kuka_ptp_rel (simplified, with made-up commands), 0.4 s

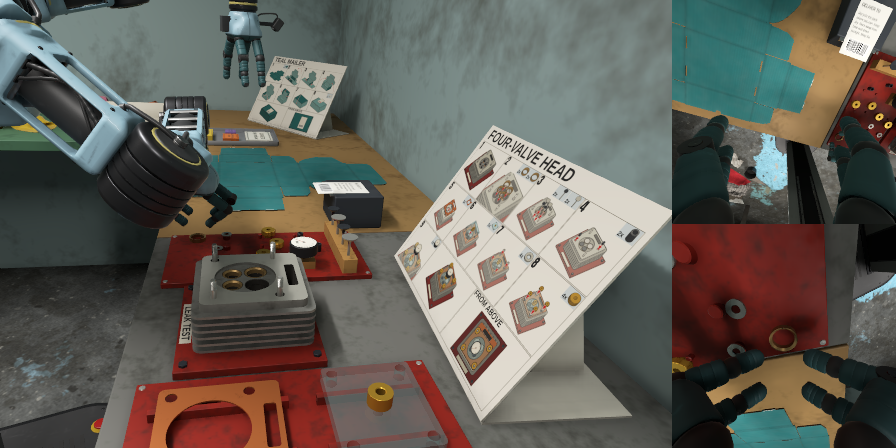R joints 43 39 -73 121 -130 83 104, 361 -62 836, 10 18 -98, -87 49 0, 33, tips 18 -25 110, 19 24 109, -19 25 109, -19 -25 109. L joints 104 32 -90 84 -79 98 -37, 518 135 1090, 0 0 -100, 0 -100 0, 112, tips 19 66 131, 19 -66 131, -19 -66 131, -19 66 131. Torso joints 715. Base. Camera 155 -934 1213, 47 80 -38, 87 -48 7

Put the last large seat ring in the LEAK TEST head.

R: PTP_REL {A1 -1.64, A2 -0.56, A3 -1.40, A4 -2.64, A5 -2.29, A6 -2.69, A7 -0.91}
R: GRIP(32.6)
